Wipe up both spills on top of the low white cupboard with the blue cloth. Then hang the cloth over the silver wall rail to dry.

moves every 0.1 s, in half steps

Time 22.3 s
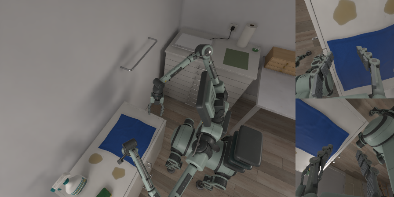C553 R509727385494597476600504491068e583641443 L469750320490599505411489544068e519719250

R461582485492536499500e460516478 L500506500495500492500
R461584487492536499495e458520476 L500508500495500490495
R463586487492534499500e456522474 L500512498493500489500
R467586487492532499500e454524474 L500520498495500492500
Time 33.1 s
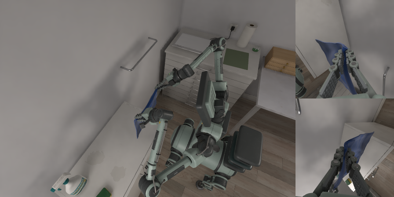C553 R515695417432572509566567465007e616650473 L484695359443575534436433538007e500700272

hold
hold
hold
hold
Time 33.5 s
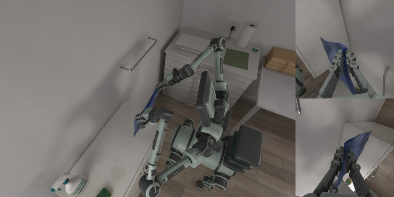C553 R515695417432572509566567465007e616650473 L484695359443575534436433538007e500700272

hold
hold
hold
hold
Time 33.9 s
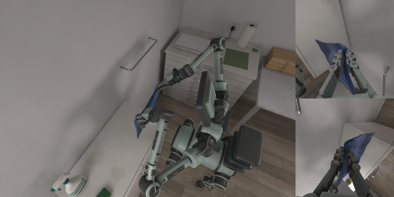C553 R515695417432572509566567465007e616650473 L484695359443575534436433538007e500700272

hold
hold
hold
hold
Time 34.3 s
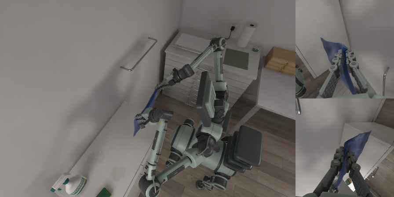C553 R515695417432572509566567465007e616650473 L484695359443575534436433538007e500700272

hold
hold
hold
hold
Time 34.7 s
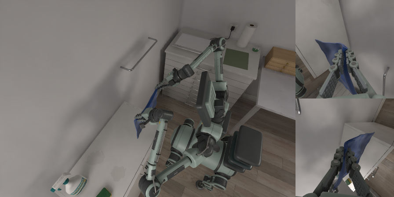C553 R515695417432572509566567465007e616650473 L484695359443575534436433538007e500700272

hold
hold
hold
hold
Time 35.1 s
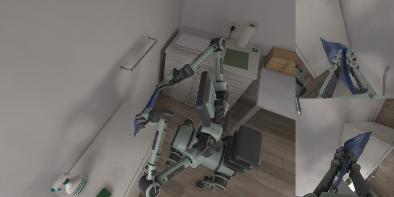C553 R515695417432572509566567465007e616650473 L484695359443575534436433538007e500700272

hold
hold
hold
R494472524503504506500 L494472522503502506500e497478510
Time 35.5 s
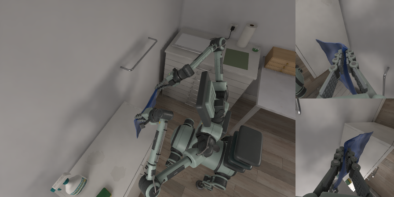C553 R515695418431572509566567466007e616650473 L483695359443574535436433538007e500700272

R488442547509506511500 L490442547509506513500e492462527
R489426561511506513500e512518519 L489426561511506515500e484462545
R486420565513506515500e510522523 L484422565513506515500e481466553
R482418569513508515500e515510511 L482418569515508517500
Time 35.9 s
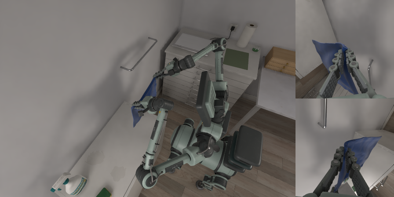C553 R511678432425563518556576469007e619652477 L480678373437564543446423535007e497692281

R484416567513508515500e518502502 L484416567514508519500
R484416567515506515500e516500499 L484416567514506519500
R484418567515506515500e505508508 L484418569514508519500
R484416569513508517500e495512512 L484418569516508520500
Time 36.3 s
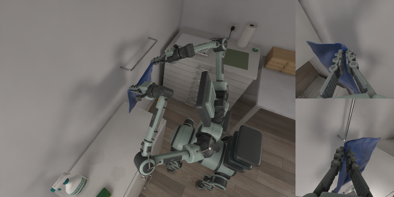C553 R507659447419552528546585474006e622654478 L476659388432550553459414530006e494684294

R482418567513508517500 L484418567516508520490
R484418567515508515500 L484418567515508517500
R484418567515508515500 L482418567515508517500
R484420569513508517500 L482418569516506520500
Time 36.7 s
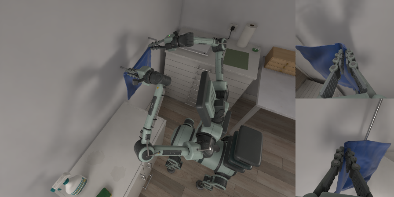C553 R504641462416539537534592481006e621654478 L472641404430536561472407522004e494678306

R484424571513508517500 L484424571516506520500
R487430577513508515500 L487430577515508517500
R491440582511506513500e502502502 L489440581515510517500
R494452588509506511500e503506506 L492452586513508515500
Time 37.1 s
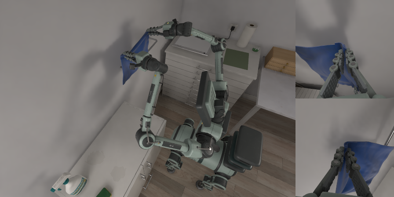C553 R501626480415527544524596487005e620654478 L469627421430521568484402514004e495673319

R496462590507506511500e501512510 L496464590511508513500
R498476592505506508500e501516512 L500476594511510511500
R502484595503506506500e501518514 L500484594511510509500
R504488593503506506500e501518516 L500492592509508507500
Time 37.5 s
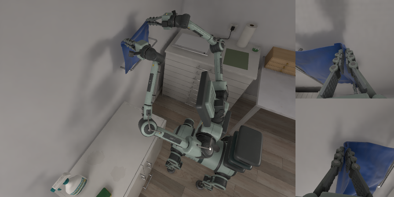C553 R500621501415522549519598489005e620657481 L469621442434512574492401509004e498672333

R506492593504506504500e499518514 L504496593507508507500
R506498593504506504500e497516512 L504498591507508507500
R504502587502506504500 L503504585507508507500
R504524565502504504500 L504526565506506505500
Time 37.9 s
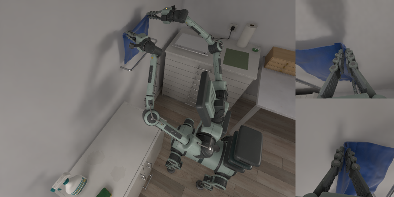C553 R501621520417519552516598490005e619661484 L470622462437506578496400505004e502672348

R505548539 L503550538502504502500
R503562516502502502500 L501562516500504500500
R502566504 L500566502498502498500e477534486
R502574498 L502576498496500496500e477532482
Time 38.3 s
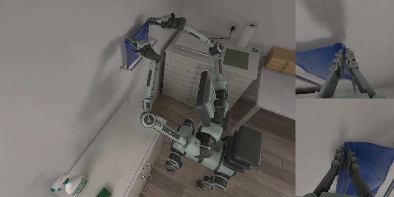C553 R502635524417517553514599491005e624669489 L470636465439507579496400505004e499680348

R502584498498500498500 L504584498494498495500
R502590500 L502590498492498495500
R502592498498500496500e527536514 L500592498493496493500e483538488
R504592496496500496500e525534512 L504590498493496493500e487534489
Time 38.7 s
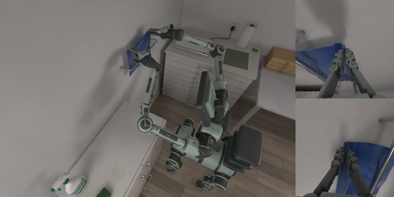C553 R502655523418519553516598490005e630677493 L471656465437513577492401510004e494688345

R510588495e527536512 L512586495493498493500e489534491
R529572487 L529568485492498495500e489526487
R548550474 L548550474492498495500e493512487
R563532465498500498500 L561534465494500495500e495504488
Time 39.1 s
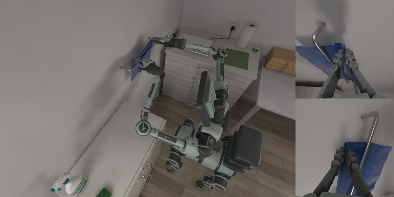C553 R511670519418520553516598489005e639686495 L479670461437519575488402514004e492694342

R563530465 L563530465494500495500e495504488
R553542470 L555540471e495510490
R544556478 L544554478
R531564485500500500500 L532564483e492554501
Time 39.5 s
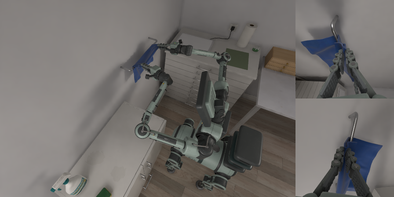C553 R522680513418520553517598489005e650696495 L491681454437521575487402516004e490698340

R519566490 L521568490500500500500e493584511
R504564498502500502500 L504566498502500502500e497592514
R492560505 L492560505502500502500e501582506
R487550507502500502500 L489550507502500502500e505568507
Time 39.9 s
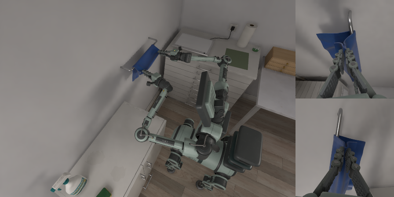C553 R522694513417518553516598490005e654704495 L491695454437519575488402515004e489716341

R492536505 L492536505e507556507
R496522502 L496520502502500500500
hold
R500500500
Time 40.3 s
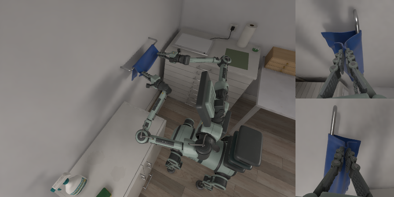C553 R521698513417518553515598490005e654704495 L490698455437518576488402513004e490724342

hold
R500500500500500502500
hold
hold
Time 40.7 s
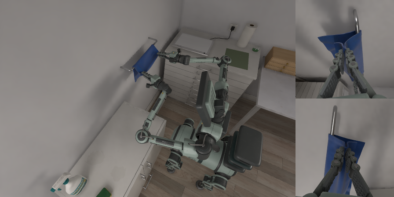C553 R521698513417517553514598490005e654704495 L490698455437518576488402513004e490724342

hold
hold
hold
hold
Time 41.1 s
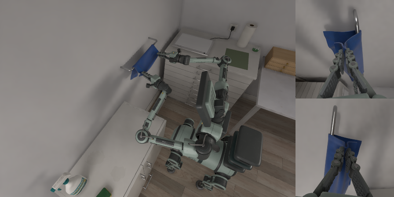C553 R521698513417517553514598490005e654704495 L490698455437518576488402513004e490724342

hold
hold
hold
hold
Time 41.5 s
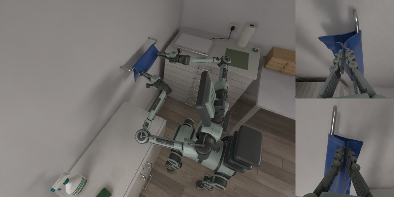C553 R521698513417517553514598490005e654704495 L490698455437518576488402513004e490724342

hold
hold
hold
hold
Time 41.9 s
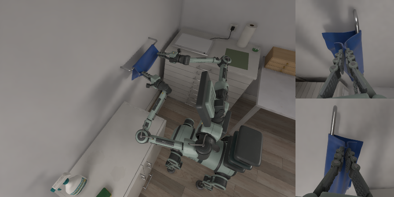C553 R521698513417517553514598490005e654704495 L490698455437518576488402513004e490724342

hold
hold
R504502498500500500513 L504504498500500500514
R508506497500500500531 L507508495500500500532
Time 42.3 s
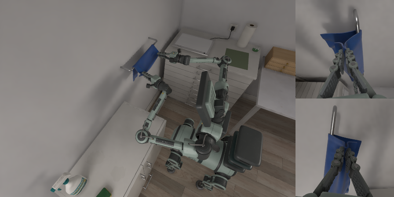C553 R522698513417517553515598490005e654705495 L491699454437518576488402513006e490724342

R508508497 L507510495
R506508497500500500540 L506508497500500500540
R504510496500500500540 L506508499500500500536
R506510499500500500540 L506510497500500500539
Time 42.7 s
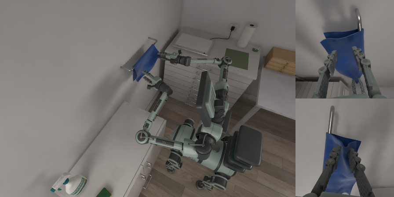C553 R523700512417517553515598490031e656706494 L492701454437518576488402513051e490726342

R510510497500500500540 L510510495
R521508492500500500540 L517508489500500500521e504518502
R543502488500500500528 L535502471
R566496486500500500524 L550496454500500500514
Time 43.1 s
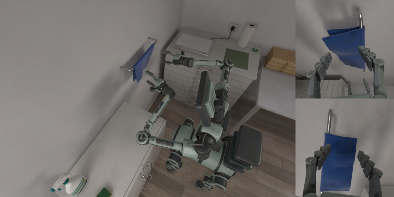C553 R531702510417517553514598490082e661711492 L498702449437518576489402513081e491729341

R576494485 L555494447e498496496
R573496486500500500506 L553496448498498500508e498488502
R555498491 L540498461
R537498495 L526498476
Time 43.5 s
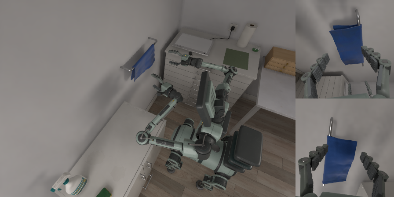C553 R545701508417517553514599491093e672724485 L508701439437518575489402514093e491728341

R516500497 L511498489
hold
L500500500
hold
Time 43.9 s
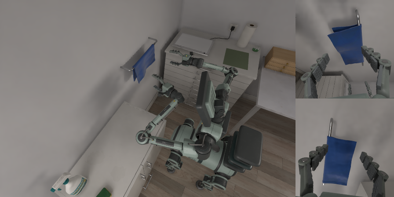C553 R546701508417517553514598490093e674725484 L509701438437518575488402514093e491728342

hold
hold
hold
hold
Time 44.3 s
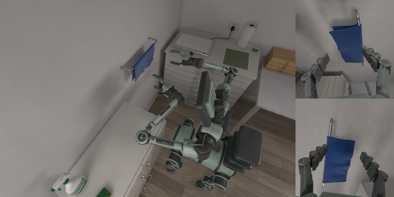C553 R546701508417517553514598490093e674725484 L509701438437518575488402514093e491728342

hold
hold
hold
hold
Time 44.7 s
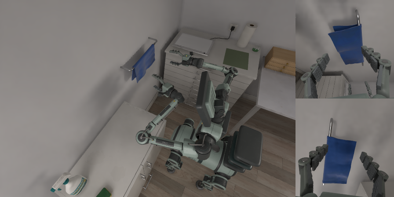C553 R546701508417517553514598490093e674725484 L509701438437518575488402514093e491728342

hold
hold
hold
hold
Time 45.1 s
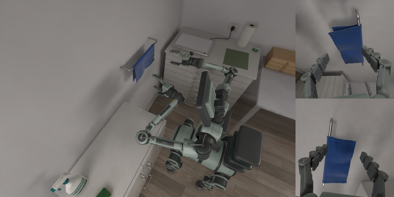C553 R546701508417517553514598490093e674725484 L509701438437518575488402514093e491728342

hold
hold
hold
hold
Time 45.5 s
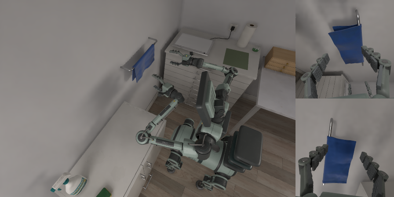C553 R546701508417517553514598490093e674725484 L509701438437518575488402514093e491728342

hold
hold
hold
hold
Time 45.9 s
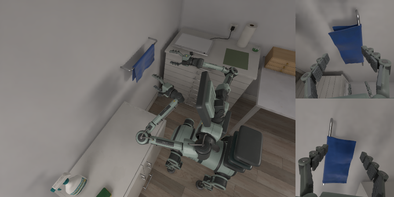C553 R546701508417517553514598490093e674725484 L509701438437518575488402514093e491728342

hold
hold
hold
hold
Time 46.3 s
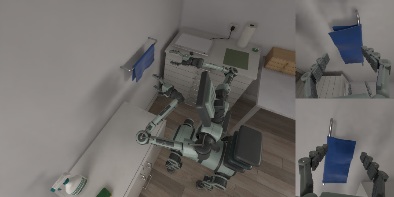C553 R546701508417517553514598490093e674725484 L509701438437518575488402514093e491728342

hold
hold
hold
hold
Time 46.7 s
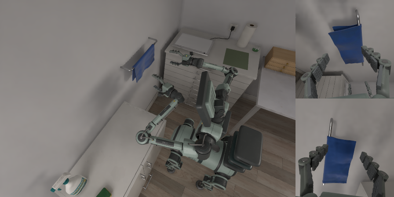C553 R546701508417517553514598490093e674725484 L509701438437518575488402514093e491728342

hold
hold
hold
hold
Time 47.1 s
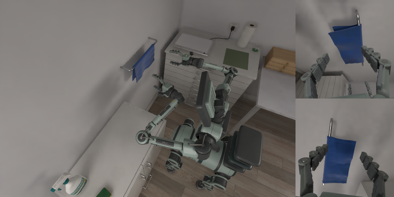C553 R546701508417517553514598490093e674725484 L509701438437518575488402514093e491728342

done
